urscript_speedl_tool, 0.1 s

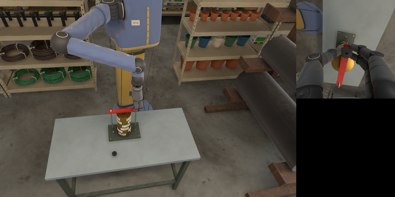R -6 1042 896, 0 100 0, 30 0 -95, 23, tips 0 -23 176, 15 21 177, -15 23 178. Base. Camera 1345, 5 73 68, 100 -8 0

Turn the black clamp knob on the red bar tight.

speedl(in_tool([0.000, 0.000, 0.000, -0.01, 0.02, -0.19]), a=5)
rq_move(219)
set_thumb([0.000, -0.071, 0.020])
set_index([0.000, 0.051, 0.015])
set_middle([0.000, 0.056, 0.015])
set_base([0.000, 0.000, 0.00])
